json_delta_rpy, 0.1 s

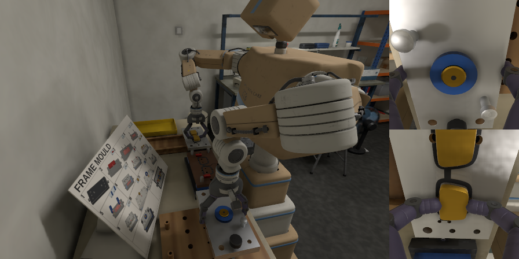R 256 -259 39, 0 9 -100, -100 1 0, 27, tips 0 -22 130, 0 21 130. L 297 281 94, 0 0 -100, 100 0 0, 113, tips 0 65 147, 0 -65 147. Base. Camera 469 675 605, -19 -86 -47, -98 21 0

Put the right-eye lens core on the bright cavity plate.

{"right": {"position": {"x": 0.0, "y": 0.0, "z": -1.0}, "grip": 0.10}, "left": {"grip": 0.77}}
